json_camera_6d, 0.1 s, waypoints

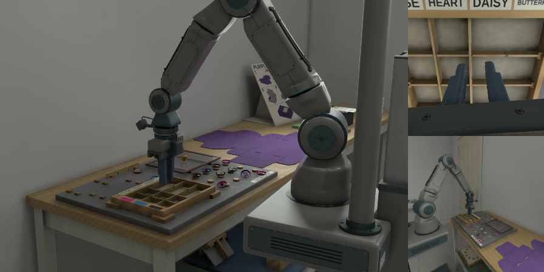R -105 119 1534, -1 97 25, 50 -21 84, 22. Base. Camera 1374, 0 -97 -25
{"arm": {"position": [-0.105, 0.119, 1.534], "rotation": [-0.864, -0.128, 0.486, 0.503, -0.211, 0.838], "gripper": 0.022}, "base": [0.000, 0.000, 0.000]}

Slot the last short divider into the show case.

{"arm": {"position": [-0.130, 0.098, 1.590], "rotation": [-0.979, -0.050, 0.197, 0.203, -0.241, 0.949], "gripper": 0.022}, "base": [0.000, 0.000, 0.000]}
